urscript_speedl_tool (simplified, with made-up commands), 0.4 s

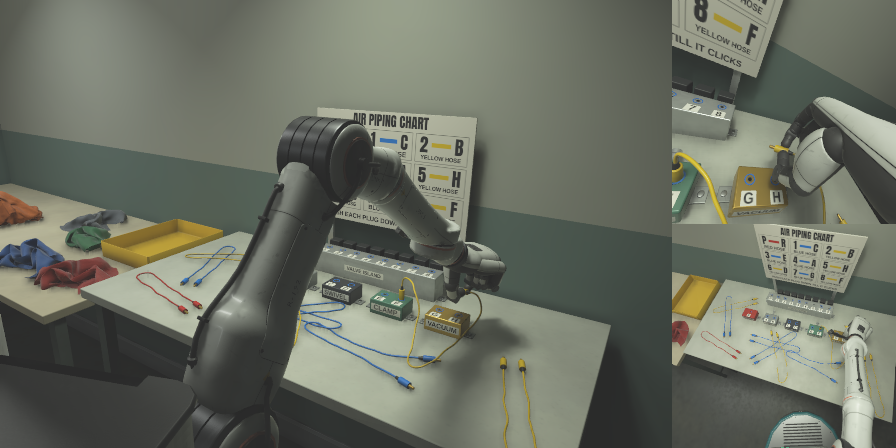R 319 514 1082, 11 94 31, 80 -27 54, 0, tips 25 52 154, 26 79 156, 9 64 89, -15 61 79, -32 60 72. Base. Camera 596, 0 30 95, 100 -1 0

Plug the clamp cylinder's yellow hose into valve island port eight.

speedl(in_tool([0.089, 0.043, -0.004, -0.13, -0.19, -1.18]), a=5)
rq_move(255)
set_thumb([0.001, 0.003, 0.000])
set_index([0.001, -0.003, -0.001])
set_middle([0.000, 0.000, 0.000])
set_ring([0.000, 0.000, 0.000])
set_little([0.000, 0.000, 0.000])
set_base([0.000, 0.000, 0.000])
